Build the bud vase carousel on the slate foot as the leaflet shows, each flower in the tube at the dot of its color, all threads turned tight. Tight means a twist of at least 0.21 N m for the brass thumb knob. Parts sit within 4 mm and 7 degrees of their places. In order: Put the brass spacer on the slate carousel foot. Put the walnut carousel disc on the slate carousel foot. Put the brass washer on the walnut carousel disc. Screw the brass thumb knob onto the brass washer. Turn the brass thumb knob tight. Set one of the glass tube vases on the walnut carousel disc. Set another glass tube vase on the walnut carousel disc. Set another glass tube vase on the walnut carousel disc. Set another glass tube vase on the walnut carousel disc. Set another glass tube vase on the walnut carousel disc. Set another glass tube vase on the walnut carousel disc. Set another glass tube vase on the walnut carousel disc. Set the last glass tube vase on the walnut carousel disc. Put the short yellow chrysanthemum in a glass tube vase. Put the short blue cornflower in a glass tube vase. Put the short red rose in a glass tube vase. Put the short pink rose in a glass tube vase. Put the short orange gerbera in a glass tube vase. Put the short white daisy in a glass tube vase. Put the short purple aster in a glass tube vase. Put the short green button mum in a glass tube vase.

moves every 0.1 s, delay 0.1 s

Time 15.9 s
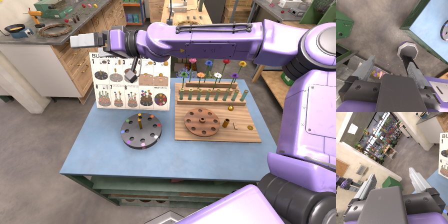C550 R443554355402515512519565573094e576541321 L364553264500600500592500538094e445510244 E477550

R593588505479489472500e553552492
R603599510480496466500e552549484
R612605514482503460500e549545478
R621606517483510456500e547542472
R628603517485516454500e542536469
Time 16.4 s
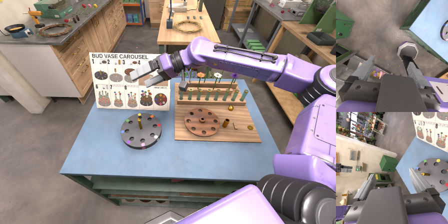C550 R478586357412547490534575557094e597561318 L364553264500600500592500538094e444510244 E477550

R633595516487521453500e538530466
R635584512489524453500e534524465
R632571509491526455500e529519465
R626557505494526458500
R615544501496524462500
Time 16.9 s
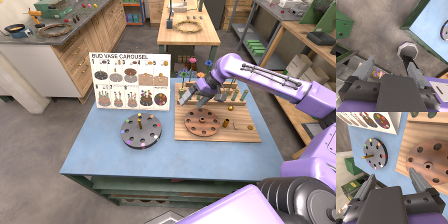C550 R528622363452588496583547529094e612573305 L364553264500600500592500538094e444510244 E477550

R601532497497522467500
R584522495498518472500
R564514495499514478500
R544508497500510485500
R525504498
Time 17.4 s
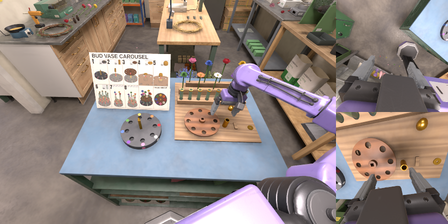C550 R566635362492600500600508501094e619577294 L364553264500600500592500538094e444510244 E477550

hold
hold
hold
hold
R501511499499500499460
